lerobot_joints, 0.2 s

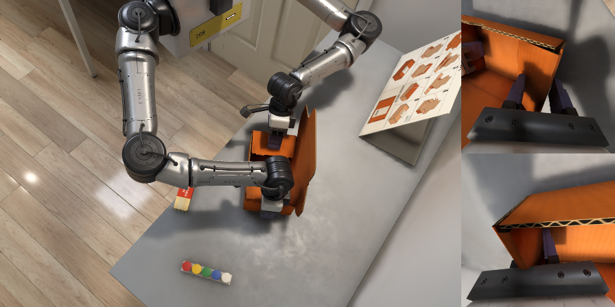R joints 79 39 -89 90 70 -86 10, 598 -236 879, 13 -14 -98, -66 73 -20, 19. L joints 80 15 -90 110 62 -75 139, 457 -81 923, 27 -30 -91, -61 68 -40, 44. Torso joints 287. Base. Camera 758 -595 1893, -32 35 -88, 66 75 6
{"right_j1.pos": 78.8, "right_j2.pos": 38.6, "right_j3.pos": -88.7, "right_j4.pos": 89.6, "right_j5.pos": 70.2, "right_j6.pos": -86.0, "right_j7.pos": 10.1, "right_grip.pos": 20, "left_j1.pos": 80.2, "left_j2.pos": 14.6, "left_j3.pos": -90.2, "left_j4.pos": 109.5, "left_j5.pos": 62.4, "left_j6.pos": -74.7, "left_j7.pos": 139.1, "left_grip.pos": 47, "t1.pos": 286.5, "forward.pos": 0.0, "left.pos": 0.0, "turn_left.pos": 0.0}

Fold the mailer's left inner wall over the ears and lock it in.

{"right_j1.pos": 77.7, "right_j2.pos": 38.7, "right_j3.pos": -89.5, "right_j4.pos": 90.3, "right_j5.pos": 68.7, "right_j6.pos": -84.9, "right_j7.pos": 11.2, "right_grip.pos": 15, "left_j1.pos": 80.5, "left_j2.pos": 11.2, "left_j3.pos": -91.0, "left_j4.pos": 102.9, "left_j5.pos": 70.7, "left_j6.pos": -78.8, "left_j7.pos": 134.3, "left_grip.pos": 47, "t1.pos": 285.4, "forward.pos": -0.1, "left.pos": -0.1, "turn_left.pos": 0.0}
